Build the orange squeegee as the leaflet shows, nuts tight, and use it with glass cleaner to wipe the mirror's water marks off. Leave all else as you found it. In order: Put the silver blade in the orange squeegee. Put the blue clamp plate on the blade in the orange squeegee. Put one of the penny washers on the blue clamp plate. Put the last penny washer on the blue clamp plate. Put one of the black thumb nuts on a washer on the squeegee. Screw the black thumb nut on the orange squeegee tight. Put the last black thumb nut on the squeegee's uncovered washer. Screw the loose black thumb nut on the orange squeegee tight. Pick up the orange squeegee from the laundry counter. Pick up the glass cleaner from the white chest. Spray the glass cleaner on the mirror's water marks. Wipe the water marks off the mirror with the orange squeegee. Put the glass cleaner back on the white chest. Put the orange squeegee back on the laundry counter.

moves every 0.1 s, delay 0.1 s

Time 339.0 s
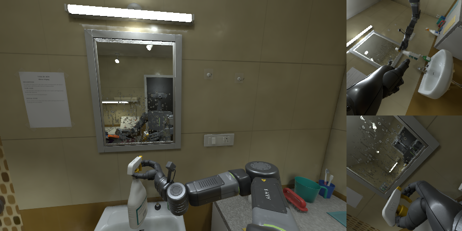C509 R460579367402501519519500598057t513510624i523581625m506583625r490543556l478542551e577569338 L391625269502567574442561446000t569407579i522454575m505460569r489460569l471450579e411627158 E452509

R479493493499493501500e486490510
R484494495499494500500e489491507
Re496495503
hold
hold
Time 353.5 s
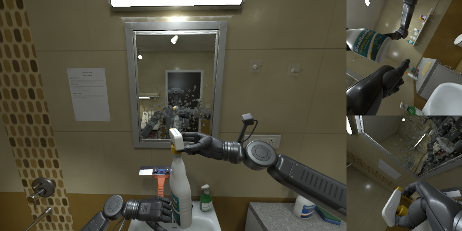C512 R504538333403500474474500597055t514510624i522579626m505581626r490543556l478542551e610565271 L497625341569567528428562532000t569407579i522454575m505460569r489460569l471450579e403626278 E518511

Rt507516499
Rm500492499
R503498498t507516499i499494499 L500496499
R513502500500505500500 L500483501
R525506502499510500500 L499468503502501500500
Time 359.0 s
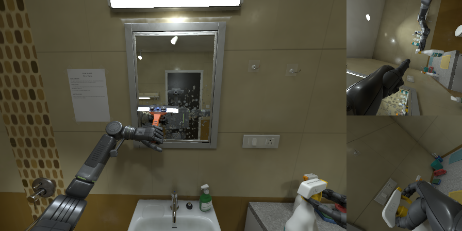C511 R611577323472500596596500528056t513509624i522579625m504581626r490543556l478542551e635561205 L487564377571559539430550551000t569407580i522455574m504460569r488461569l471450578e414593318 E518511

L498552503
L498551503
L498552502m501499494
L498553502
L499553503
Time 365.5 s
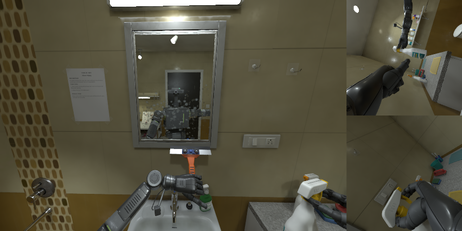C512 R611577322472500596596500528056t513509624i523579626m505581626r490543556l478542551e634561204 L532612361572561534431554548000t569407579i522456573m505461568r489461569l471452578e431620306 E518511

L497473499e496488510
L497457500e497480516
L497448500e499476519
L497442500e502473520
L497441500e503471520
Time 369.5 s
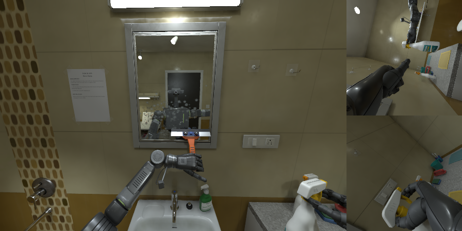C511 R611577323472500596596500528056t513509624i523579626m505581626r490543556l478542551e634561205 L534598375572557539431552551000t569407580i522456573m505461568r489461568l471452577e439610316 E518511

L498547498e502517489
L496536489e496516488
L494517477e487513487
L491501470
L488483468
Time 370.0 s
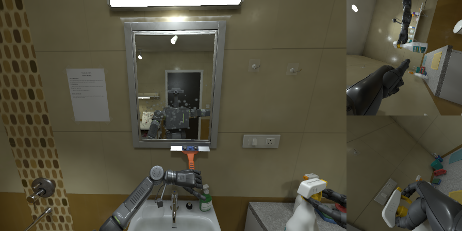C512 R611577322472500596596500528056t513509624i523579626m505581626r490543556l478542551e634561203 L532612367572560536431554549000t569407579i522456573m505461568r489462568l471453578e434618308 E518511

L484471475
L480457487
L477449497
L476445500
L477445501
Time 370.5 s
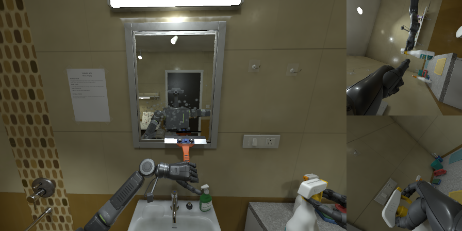C512 R611577322472500596596500528056t513509624i523579626m505581626r490543556l478542551e634561204 L524594361572560535431554548000t569407579i522456573m505461568r489462568l471453578e427614310 E518511

L477445500
L476446500
L475444500e491469514
L476445500e493467514
L477445500e495467513
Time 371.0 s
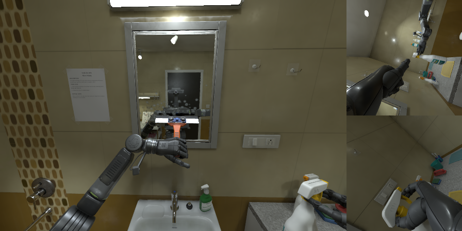C512 R611577322472500596596500528056t513509624i523579626m505581626r490543556l478542551e634561203 L512566362572560534431555548000t569407579i522456573m505461568r489462568l471453578e422600317 E518511

L477446500e498467512
L477446500e499465511
L476444500
L476445500
L477446500
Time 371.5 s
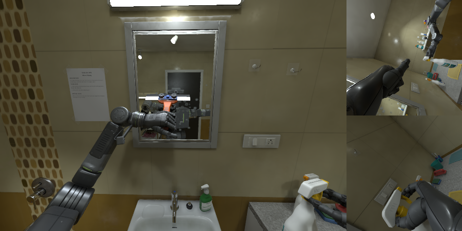C512 R611577322472500596596500528056t513509624i523579626m505581626r490543556l478542551e635561203 L501538362572560534431555548000t569407579i522456573m505461568r489462568l471453577e420582323 E518511

L477446500
L480454502
L484466507
L490481514
L495494520
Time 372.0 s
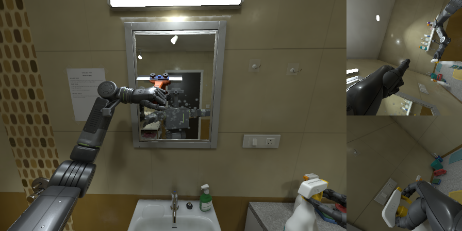C512 R611577322472500596596500528056t513509624i523579626m505581626r490543556l478542551e635561204 L491515366572560534431555548000t569407579i522456573m505461568r489462568l471453577e424561326 E518511

L496505520
L495512517
L490518514
L486524511l500501498
L486534510e486521496
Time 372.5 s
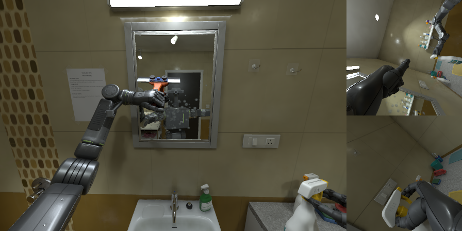C511 R611577323472500596596500528056t513509624i523579626m505581626r490543556l478542551e634561204 L489522375572560536431552550000t569407579i522456573m505461568r489462568l471453577e424563327 E518511

L490543508e487530496
L494538506e490528495
L496523505i501500495m500498494
hold
hold
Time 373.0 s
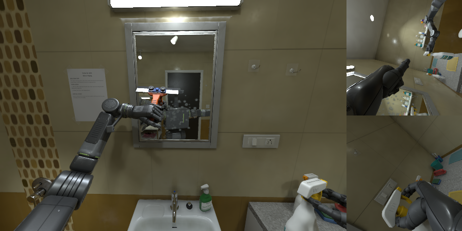C511 R611577323472500596596500528056t513509624i523579626m505581626r490543556l478542551e634561204 L487534376571559538430550552000t569407580i522457573m505462568r489462568l471453577e420572325 E518511

hold
L497522503m500498494
L498541503i500499495
L498551503
L497551503
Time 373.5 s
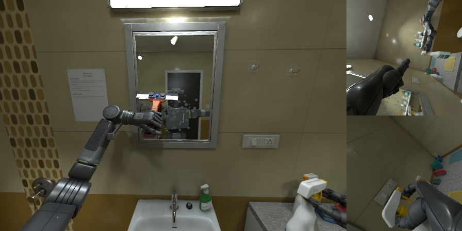C511 R611577323472500596596500528056t513509624i523579626m505581626r490543556l478542551e634561205 L487544376571559538430550551000t569407580i522457573m505462568r489462568l471453577e418578324 E518511

L497551503
L498551503e491530486
L498551502
L498551502
L498551502
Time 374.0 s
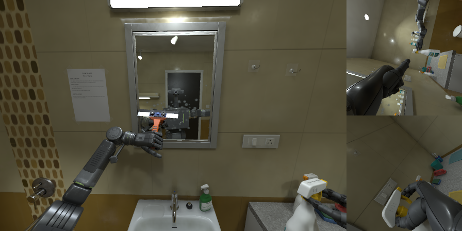C511 R611577323472500596596500528056t513509624i523579626m505581626r490543556l478542551e634561205 L487571377571559538430550552000t569407580i522457573m505462568r489462568l471453577e413596316 E518511

L498551502
L498550502
L498551502
L498551502
L498551502e502518488
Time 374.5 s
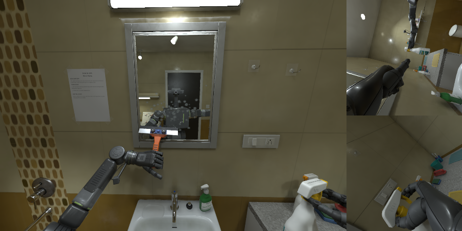C511 R611577323472500596596500528056t513509624i523579626m505581626r490543556l478542551e634561205 L487596377571559538431550552000t569407580i522457573m505462568r489462568l471453577e413608309 E518511

L499548500e501517488
L499543495e501517487
L501527483e495516483
L502511472
L502499467i500500495
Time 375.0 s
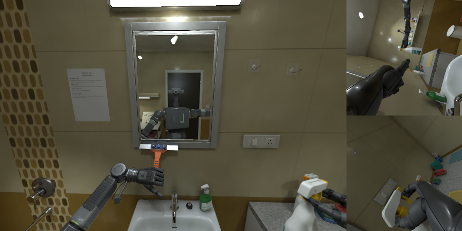C512 R611577323472500596596500528056t513509624i523579626m505581626r490543556l478542551e635561204 L488612371571560536431552550000t569407579i522457573m505462568r489462568l471453577e412615302 E518511

L502495469
L501496479
hold
L500499499
hold
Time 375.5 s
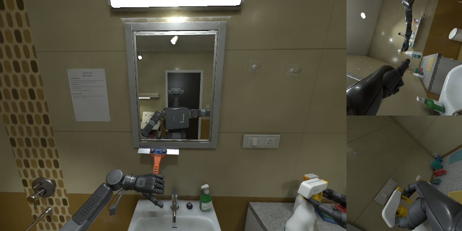C511 R611577323472500596596500528056t513509624i523579626m505581626r490543556l478542551e635561204 L489612362572560535431554548000t569407579i522457572m505462568r489462568l471453577e407619295 E518511

hold
hold
L498498498
L497498498
hold
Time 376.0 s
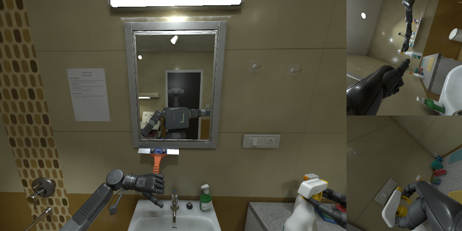C512 R611577322472500596596500528056t513509624i523579626m505581626r490543556l478542551e635561204 L489612362572560534431555548000t569407579i522457572m505462568r489462568l471453577e407618295 E518511

hold
L499499499
hold
L501500493499499500500
L505503482496498500500
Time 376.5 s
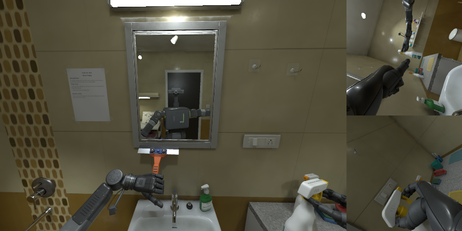C512 R611577323472500596596500528056t513509624i523579626m505581626r490543556l478542551e635561204 L489612362572560534431555548000t569407579i522457572m505462568r489462568l471453577e407618295 E518511

L510506471494497500500
L514508463492495500500
L514509462491495500500e486505476
L511508467492496500500
L507504479495498500500
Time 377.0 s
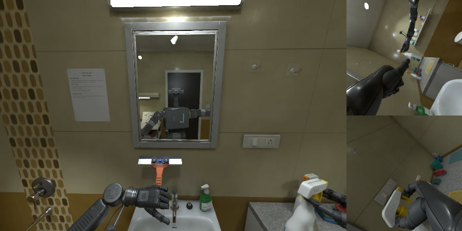C511 R611577323472500596596500528056t513509624i523579626m505581626r490543556l478542551e635561204 L495617345569566530428561533000t569407579i522457572m505462568r489462568l471453577e400622283 E518511

hold
hold
L499499500501500500500
hold
hold
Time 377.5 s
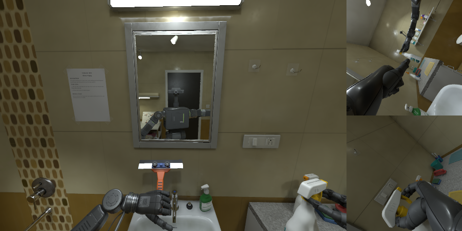C512 R611577323472500596596500528056t513509624i523579626m505581626r490543556l478542551e635561204 L496617342569566529428562531000t569407579i522457572m505462568r489462568l471453577e400622282 E518511

B500500502
B499498509
B498496519
B496495530
B495493539
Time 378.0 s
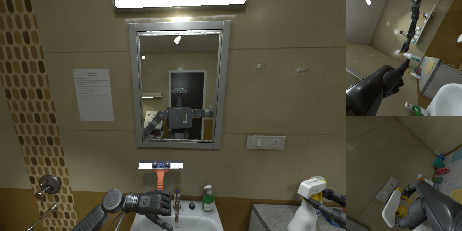C512 R611577322472500596596500528056t513509624i523579626m505581626r490543556l478542551e635561204 L496618342569566529428562532000t569407579i522457572m505462568r489462568l471453577e400622282 E518511

B495491548
B494489557
B493489565
B492488570
B492486575
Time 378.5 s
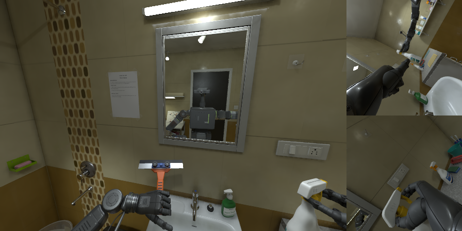C512 R611577323472500596596500528056t513509624i523579626m505581626r490543556l478542551e634561201 L496617343569566529428562532000t569407579i522457572m505462568r489462568l471453577e401622285 E518511

B492485579
B492485581
B492485583
B491485584
B491485582
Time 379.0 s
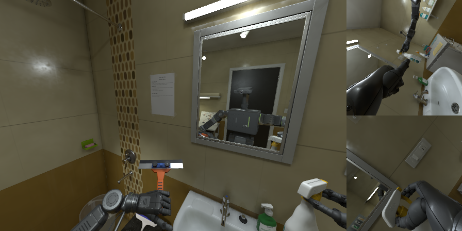C511 R611577323472500596596500528056t513509624i523579626m505581626r490543556l478542551e633561201 L496617343569566529428562532000t569407579i522457572m505462568r489462568l471453577e401622286 E518511

B492485579
B492486575
B492487571
B493488564
B494489558
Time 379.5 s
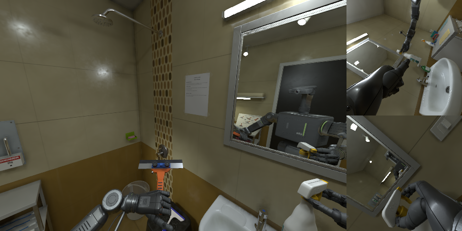C511 R611577323472500596596500528056t513509624i523579626m505581626r490543556l478542551e634561201 L496617343569566529428562532000t569407579i522457572m505462568r489462568l471453577e401622285 E518511

B495491549
B496493540
B497495530
B497497521
B499498510
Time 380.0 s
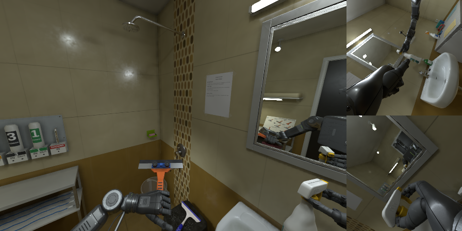C511 R611577323472500596596500528056t513509624i523579626m505581626r490543556l478542551e634561204 L496617343569566529428562532000t569407579i522457572m505462568r489462568l471453577e400622282 E518511

hold
hold
hold
hold
hold
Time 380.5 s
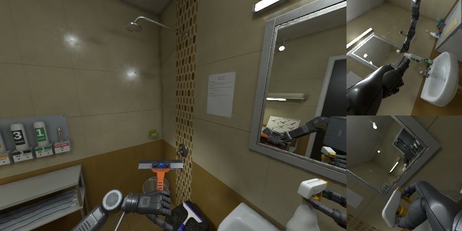C512 R611577323472500596596500528056t513509624i523579626m505581626r490543556l478542551e635561204 L496617342569566529428562532000t569407579i522457572m505462568r489462568l471453577e400622282 E518511

E497500
E480499
E451499
E416498
E384498
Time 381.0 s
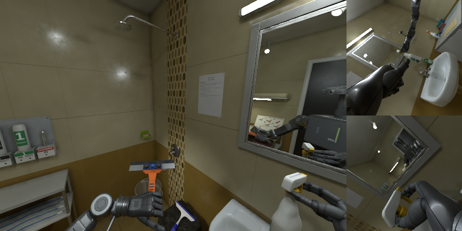C511 R594577339457500590590500543056t513509624i523579626m505581626r490543556l478542551e636561226 L478618341564566540424562520000t569407579i522457572m505462568r489462568l471453577e392623266 E509511

E363497
E352497
E355497
E370498
E397498
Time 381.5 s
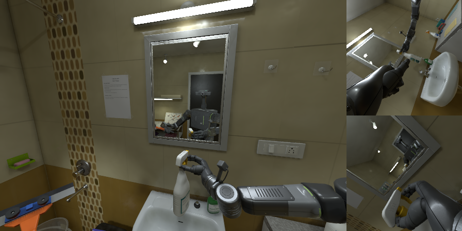C511 R504578374410500544544500590056t513509624i523579626m505581626r490543556l478542551e607562310 L411618303525566571428562468000t569407579i522457572m505462568r489462568l471453577e390623191 E471510

E433499
hold
hold
hold
hold
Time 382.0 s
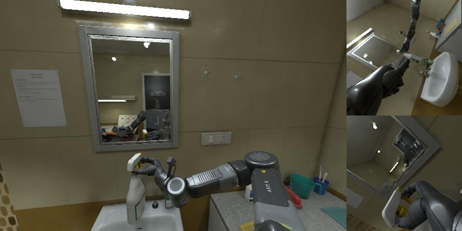C510 R460578368401500516516500599056t513509624i523579626m505581626r490543556l478542551e577562338 L392618273503566575440562449000t569407579i522457572m505462568r489462568l471453577e405623160 E454510

hold
hold
R512499501499507500500
R524501505499513500500
R532502507500518500500
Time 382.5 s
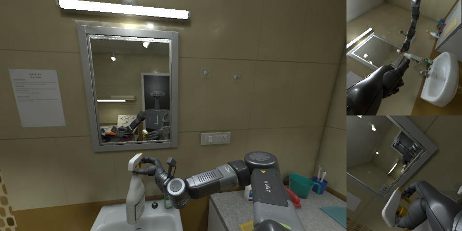C510 R464578370403500525525501597056t513509624i523579626m505581626r490543556l478542551e578563338 L392618273503566575441562448000t569407579i522457572m505462568r489462568l471453577e405623160 E454510

R532502507500518500500
R523502503500513501500e504511498 Le500500500
R512500501500507501500e504515498
R507499501499505500500e503513498
R506496501500504500500e503512497
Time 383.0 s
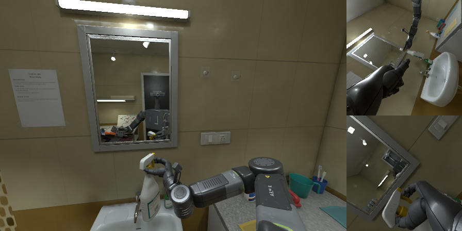C510 R474580373410500543543500590056t513509624i523579626m505581626r490543556l478542551e580566336 L392617273503566575440562448000t569407579i522457572m505462568r489462568l471453577e405623160 E454510

R507496501500504501500e503510497
R507498501500504501500e502511497
R508495501500504501500e501508497
R508496500500504501500e502507497
R507496500500504501500e501503499
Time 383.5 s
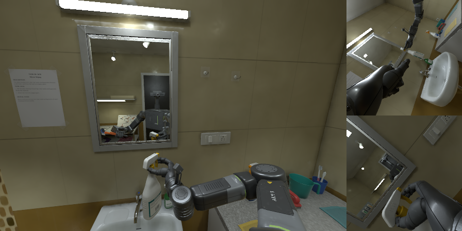C510 R478581375413501550550500587056t513509624i523579626m505581626r490543556l478542551e582572335 L392618273503566575440562448000t569407579i522457572m505462568r489462568l471453577e405623160 E454510

R507497500500504501500
R515497502500509501500
R526500505500515501500
R534501506500519500500e502505498
R537502506500520500500e502508497
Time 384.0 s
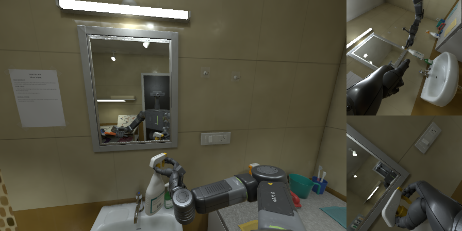C510 R487582377423500564564500577056t514509624i523579626m505581626r490543556l478542551e583573334 L392618273503566575441562448000t569407579i522457572m505462568r489462568l471453577e405623160 E454510

R538502505499520501500e501507497
R538501505500521501500e503506498
R538502505500521501500e502508497
R538502504500521501500e503508497
R534502503500518501500e504508496
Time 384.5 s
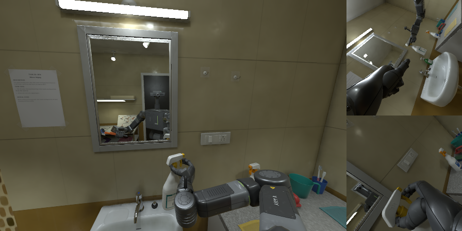C510 R508584381451500587587500549056t513509624i523579626m505581626r490543556l478542551e584576333 L392618273503566575440562448000t569407579i522457572m505462568r489462568l471453577e405623160 E454510

R528501502500514500500e504508495
R522500501500511500500e504511494
R520499500500511501500e503524491
R524499500500513502500e505544482
R530500501500514501500e504552475
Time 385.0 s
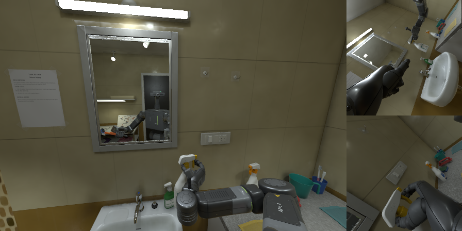C510 R524586383475501597597500525056t513509624i523579626m505581626r490543556l478542551e587587327 L392618273503566575440562448000t569407579i522457572m505462568r489462568l471453577e405623160 E454510

R536500500500516501500e503551472
R540500499501518501500e499547472
R544500499501520501500e497542472
R545501499501520500500e494538473
R545501499501521500500e490537474
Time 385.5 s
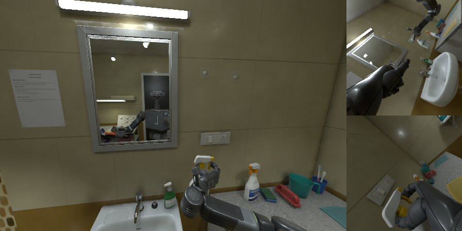C510 R544588383503501600600500497056t513509624i523579626m505581626r490543556l478542551e587607316 L392618273503566575440562449000t569407579i522457572m505462568r489462568l471453577e405623160 E454510

R545501498501521501500e486536476
R546501498501520501500e482534477
R547502497501520501500e479533478
R546502497501520500500e474530483
R544503499501521500500e468527490
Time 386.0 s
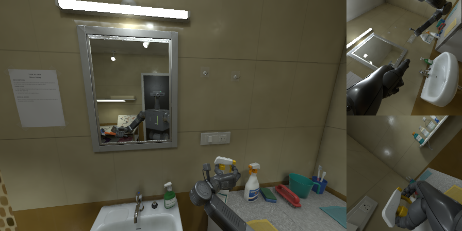C510 R573591382542501591591499458056t513509624i523579626m505581626r490543556l478542551e577628301 L392618273503566575440562448000t569407579i522457572m505462568r489462568l471453577e405623160 E454510

R539507503501519500500e465522497
R533510508501516500500e466517502
R527514512501512499500e469513504
R521517516500507498500e480507503
R516519518499502498500
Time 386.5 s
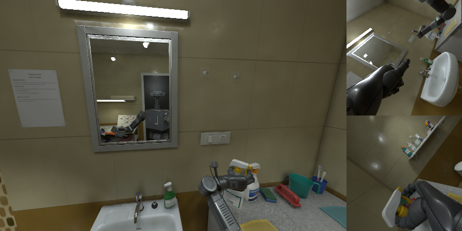C510 R591598385563501577577497437056t513509624i523579626m505581626r490543556l478542551e564635300 L392618273503566575440562448000t569407579i522457572m505462568r489462568l471453577e405623160 E454510

R511520521499499498500
R507521522499499498500
R505522522499500498500
R504521521499500498500
R503520520499499498500
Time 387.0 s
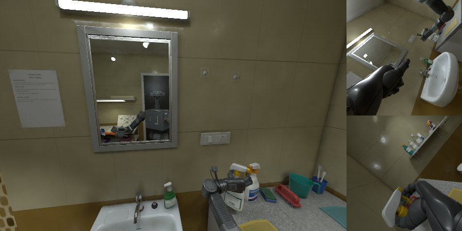C510 R596611397564501577576491436056t514509624i523579626m505581626r490543556l478542551e561635303 L392618273503566575440562448000t569407579i522457572m505462568r489462568l471453577e405623160 E454510

R502518516499499499500
R501514509e499497506
R500511503500500500500e500499503
R500508500e500500501
R499507499
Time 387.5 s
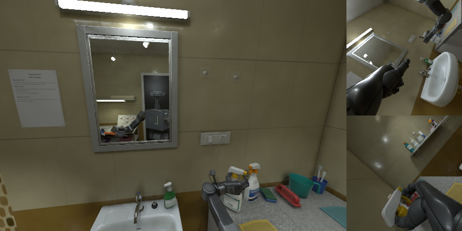C510 R597621403564500577577489437056t514509624i522579626m505581626r490543556l478542551e560633307 L392618273503566575440562448000t569407579i522457572m505462568r489462568l471453577e405623160 E454510

R499505499
R499504499
hold
R500499498501500501500
R500499499
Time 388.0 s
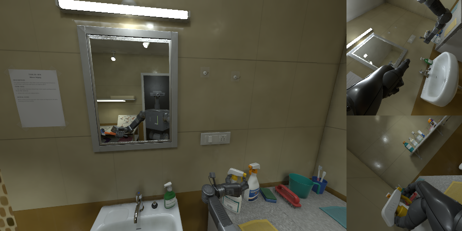C510 R598623403564500577577489437056t515509624i523579626m506581626r490543556l478542551e559634307 L392618273503566575440562448000t569407579i522457572m505462568r489462568l471453577e405623160 E454510

hold
R499501499t503510500i500496500m500495499
R500502498t500502500i500499500m500499500
R501503498501500501500t499499500i500501500m500501500
R501504498500500501500t499499500i499502500m500502500
R500505499m500501500
